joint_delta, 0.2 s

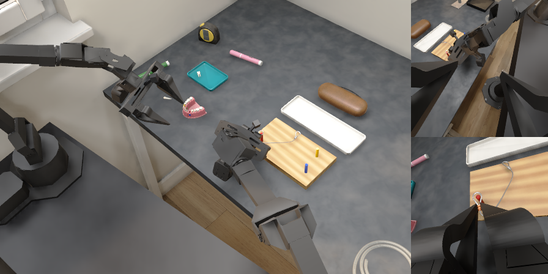R joints 62 65 38 135 -57 82, 481 68 66, 71 8 -70, 2 -100 -9, 5. L joints 34 -17 129 52 38 98, 310 185 257, 22 -73 -65, -97 -19 -12, 66. Camera -187 -449 1100, 44 47 -77, 63 -77 -11

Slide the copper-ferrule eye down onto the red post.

R499507490502498497496
